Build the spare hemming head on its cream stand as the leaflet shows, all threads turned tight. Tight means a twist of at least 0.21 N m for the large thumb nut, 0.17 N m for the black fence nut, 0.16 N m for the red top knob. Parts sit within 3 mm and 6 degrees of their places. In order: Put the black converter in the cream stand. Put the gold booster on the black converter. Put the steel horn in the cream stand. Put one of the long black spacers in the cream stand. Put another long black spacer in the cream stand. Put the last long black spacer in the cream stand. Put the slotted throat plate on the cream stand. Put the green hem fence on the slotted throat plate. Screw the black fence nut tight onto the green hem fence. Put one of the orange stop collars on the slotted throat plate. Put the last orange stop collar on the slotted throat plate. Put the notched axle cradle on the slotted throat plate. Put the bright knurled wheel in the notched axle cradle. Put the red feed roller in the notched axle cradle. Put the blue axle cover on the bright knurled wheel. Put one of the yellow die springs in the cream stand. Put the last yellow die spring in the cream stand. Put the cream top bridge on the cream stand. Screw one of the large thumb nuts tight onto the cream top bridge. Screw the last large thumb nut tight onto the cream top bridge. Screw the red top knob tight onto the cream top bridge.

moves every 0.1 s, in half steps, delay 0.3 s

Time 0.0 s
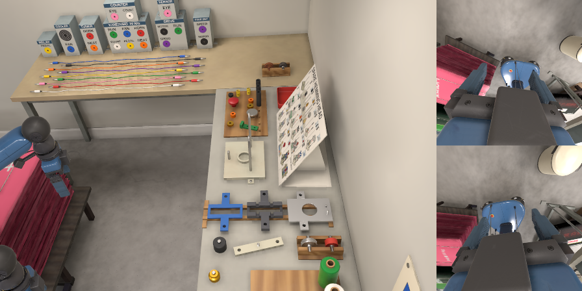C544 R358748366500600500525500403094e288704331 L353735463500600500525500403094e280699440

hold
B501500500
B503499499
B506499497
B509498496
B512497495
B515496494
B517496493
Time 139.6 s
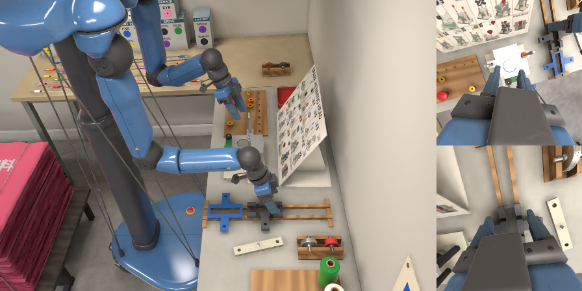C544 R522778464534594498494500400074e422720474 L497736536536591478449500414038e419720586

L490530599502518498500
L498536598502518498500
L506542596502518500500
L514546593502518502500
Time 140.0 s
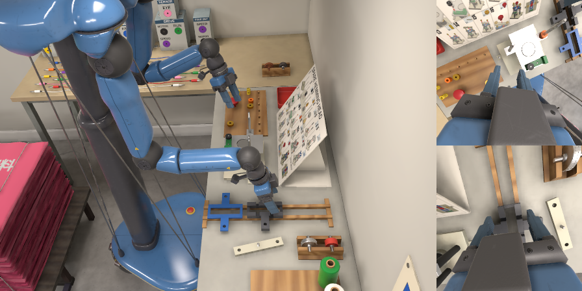C544 R522778464534594498494500400074e422720474 L493741558533591473437499422038e402717587

L522550591502516500500
L528554589502516500500
L532556587502516502500
L536558585502516502500
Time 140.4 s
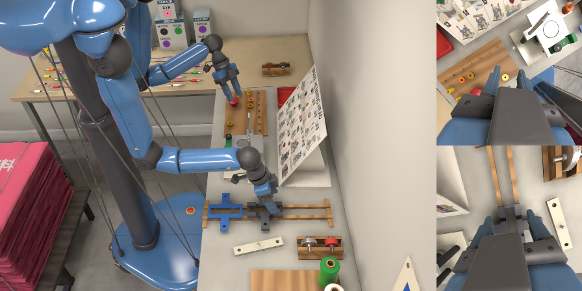C544 R522778463534594498494500400074e422720474 L495750579529590469427500432038e402717577

L536558585500516500500
L536556585500516500500
L534556583502516500500
L534556583502516500500
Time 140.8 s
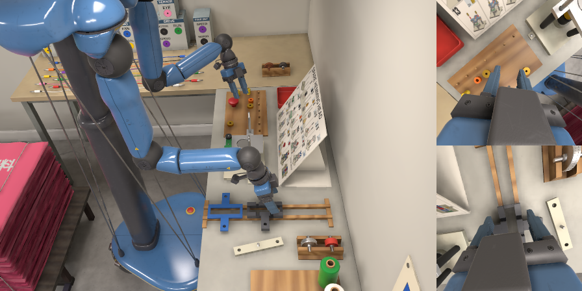C544 R522778464534594498494500400074e422720474 L502763597525590465419500441038e416720577

L529548573502514500500
L522534555502510500500
L513520531502506500500
L505508514
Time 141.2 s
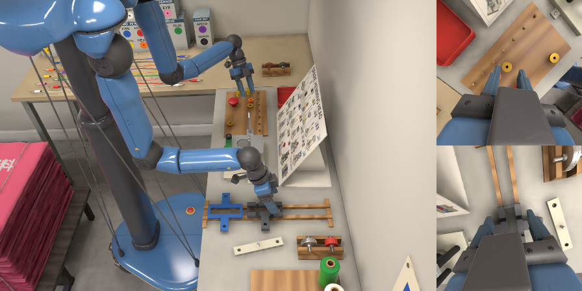C544 R522778464534594498494500400074e422720474 L509775615521590462412500452038e432720587

hold
hold
hold
L500514498
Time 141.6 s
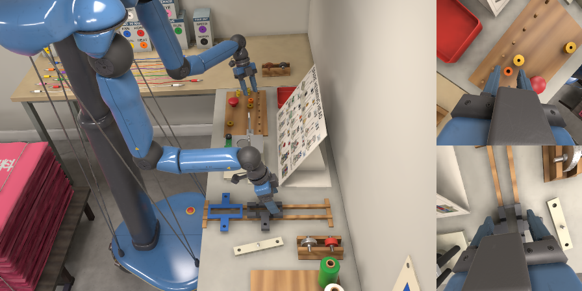C544 R522778464534594498494500400074e422720474 L511779622519590462411500455038e439719593

L502530498
L500538500
L500538500
L500532500
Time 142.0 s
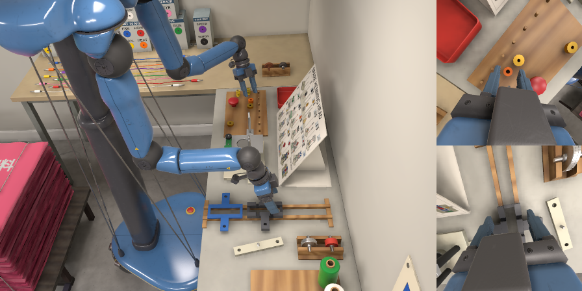C544 R522778464534594498494500400074e422720474 L511781621519590462411500455038e439719593

L500522500
L500512500
hold
hold
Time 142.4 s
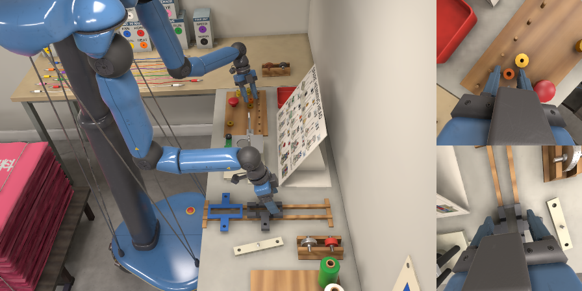C544 R522778464534594498494500400074e422720474 L511789621519590462411500455038e440718594

hold
L498500500500500500474
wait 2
L500498500
hold
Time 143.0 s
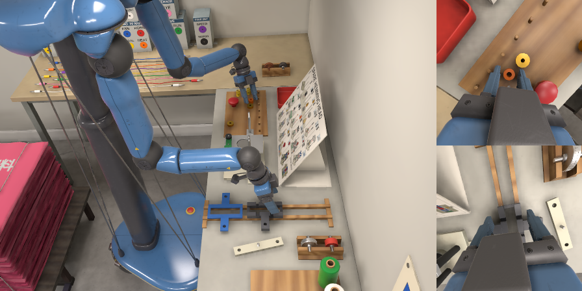C544 R522778464534594498494500400074e422720474 L512790621519591462411500455038e440718594

hold
L500490500
L500474500
L499458486
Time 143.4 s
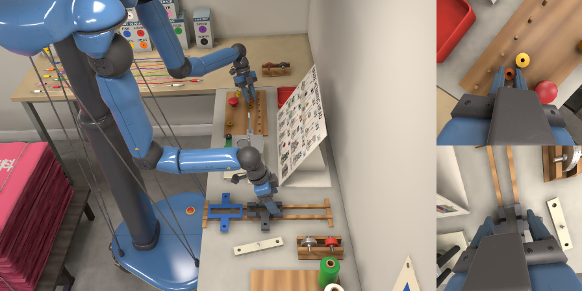C544 R522778464534594498494500400074e422720474 L511790621519591462411500455022e440718594

L496452460
L495448436
L494442418
L494440410
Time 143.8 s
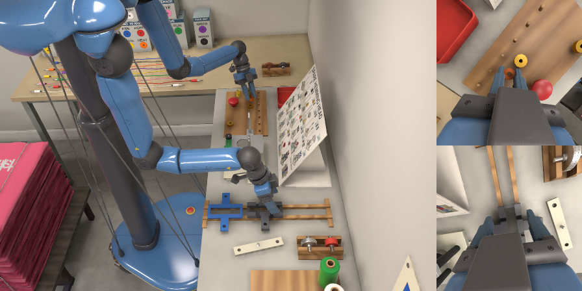C544 R522778464534594498494500400074e422720474 L512785620519591462411500455022e438719593

L494440408
L494442408
L494442408
L494440408
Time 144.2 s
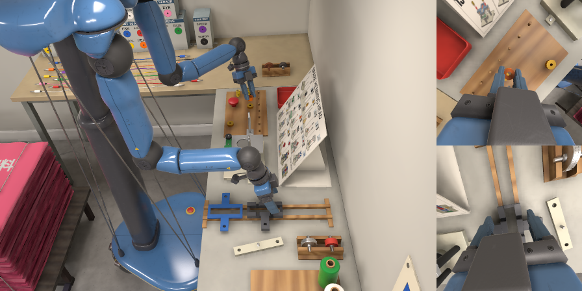C544 R522778464534594498494500400074e422720474 L510772604519591463411500455022e430720585

L494440406
L494442406
L494442408
L494442408
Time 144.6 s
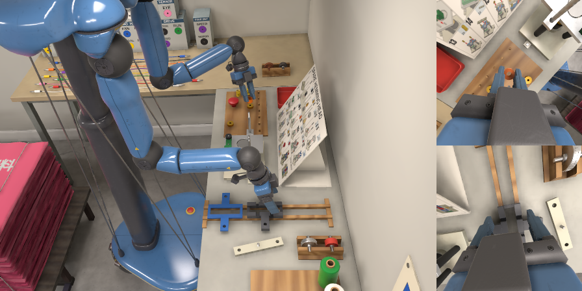C544 R522778464534594498494500400074e422720474 L509759584519591463411501455022e423720581

L494442406
L496446410
L496454418
L497476438
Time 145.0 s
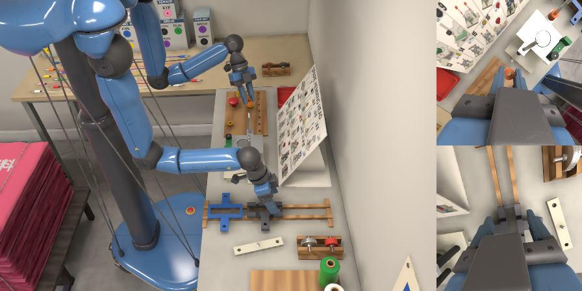C544 R522778464534594498494500400074e422720474 L507747564519591463411501455022e421720582

L499504468
L500516490
L500510498500500500500
hold
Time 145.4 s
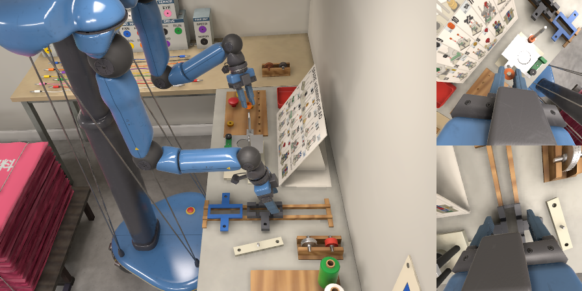C544 R522778464534594498494500400074e422720474 L506738546519591462411500455022e425721582

hold
R498514500 L500508500
R498530500 L500516500
R498538500 L500520500
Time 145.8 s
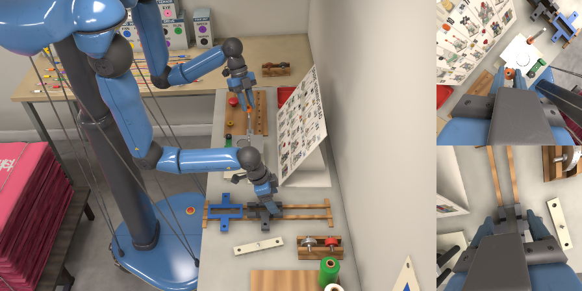C544 R522778464534594498494500400074e422720474 L506740545519591462411500455022e424721582

R500536500 L500524502
R500532500 L500526502
R500524500 L500526500
R500512500 L500526500
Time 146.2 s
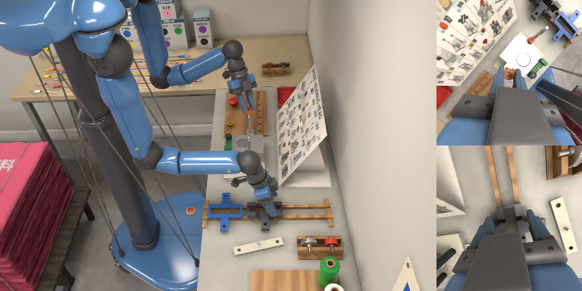C544 R521784464534594498494500400074e422720474 L506743545519591462411500455022e423721582

L500530500
L498544500
L498556500
L500560500
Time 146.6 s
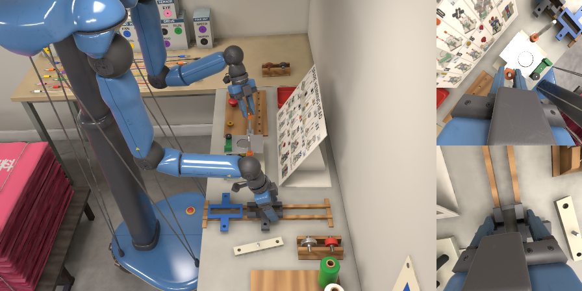C544 R521789464534594498494500400074e423720474 L506749545519591462411500455022e421720583

L500558500
L500546500
L500528500
L498512502
